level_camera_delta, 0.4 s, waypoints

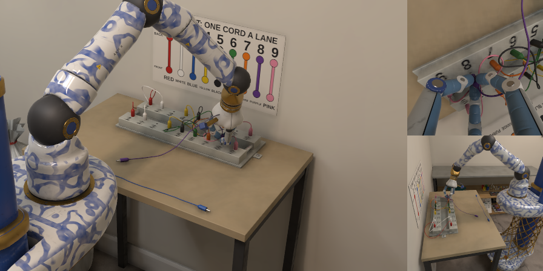R 96 877 1556, -8 91 41, -16 -42 89, 7, tips 0 -11 144, 10 4 144, -10 5 145. Base. Camera 940, 2 49 87, 100 -5 0

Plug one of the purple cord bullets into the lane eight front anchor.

R500514500500500500499t500515491i477489484m522488484
